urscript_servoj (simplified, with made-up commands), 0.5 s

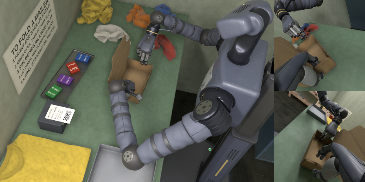R joints 22 39 -15 110 82 -91 -51, 436 -195 91, 0 7 -100, 7 99 7, 36, tips 15 21 125, 24 72 125, 7 72 125, -10 40 66, -22 39 60. L joints 44 31 -59 101 77 -68 -40, 444 23 34, 0 -3 -100, 5 100 -3, 3, tips 17 -39 122, 23 -58 124, 6 -57 123, -10 -44 56, -22 -42 51. Torso joints 690. Base. Camera 169 847 1246, 16 -58 -80, -93 -37 7
right: servoj([0.3769, 0.6871, -0.2701, 1.9176, 1.4371, -1.5951, -0.8819])
right: rq_move(159)
right: set_thumb([0.015, 0.021, 0.125])
right: set_index([0.024, 0.072, 0.125])
right: set_middle([0.007, 0.072, 0.125])
right: set_ring([-0.010, 0.040, 0.066])
right: set_little([-0.022, 0.039, 0.060])
left: servoj([0.7676, 0.5417, -1.0283, 1.7679, 1.3364, -1.1894, -0.6920])
left: rq_move(246)
left: set_thumb([0.017, -0.039, 0.122])
left: set_index([0.023, -0.058, 0.124])
left: set_middle([0.006, -0.057, 0.123])
left: set_ring([-0.010, -0.044, 0.056])
left: set_little([-0.022, -0.042, 0.051])
set_torso([0.690])
set_base([0.000, 0.000, 0.0000])

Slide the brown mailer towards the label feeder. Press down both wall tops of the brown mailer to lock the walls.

right: servoj([0.3821, 0.6834, -0.2749, 1.9155, 1.4374, -1.5970, -0.8864])
right: rq_move(160)
right: set_ring([-0.010, 0.040, 0.067])
right: set_little([-0.021, 0.039, 0.060])
left: servoj([0.7595, 0.5498, -1.0235, 1.7706, 1.3395, -1.1811, -0.6931])
left: rq_move(255)
left: set_thumb([0.019, -0.066, 0.108])
left: set_index([0.021, -0.044, 0.118])
left: set_middle([0.005, -0.046, 0.117])
left: set_ring([-0.010, -0.043, 0.056])
set_base([0.013, 0.001, 0.1834])
